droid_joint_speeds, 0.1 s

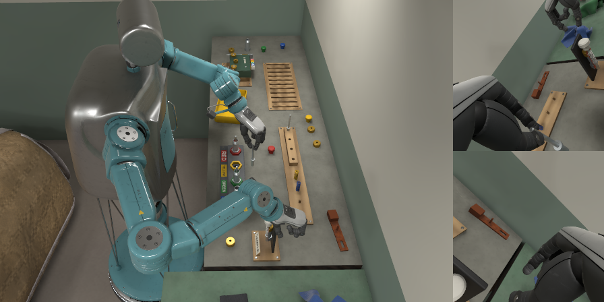R joints 75 74 -72 113 59 -61 44, 509 -359 168, -1 0 -100, 100 0 -1, 17, tips 15 25 124, 15 69 126, 6 44 74. L joints 66 10 -62 120 33 -99 50, 425 -49 213, 7 -5 -100, -84 53 -9, 0, tips 15 -36 124, 16 -53 126, 6 -45 64. Torso joints 305. Base. Camera 339 -998 1139, 0 71 -71, 100 -1 -1

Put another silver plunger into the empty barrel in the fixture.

[0.01, 0.00, 0.00, 0.02, 0.00, -0.01, 0.01, 0.83, 0.000, 0.000, 0.000, 0.000, 0.000, 0.000, 0.000, 0.000, 0.000, 0.36, -0.34, -0.54, -0.12, 0.11, 0.13, 0.48, 1.00, 0.000, 0.000, 0.000, 0.000, 0.000, 0.000, 0.000, 0.000, 0.000, -0.002, 0.000, 0.000, 0.00]
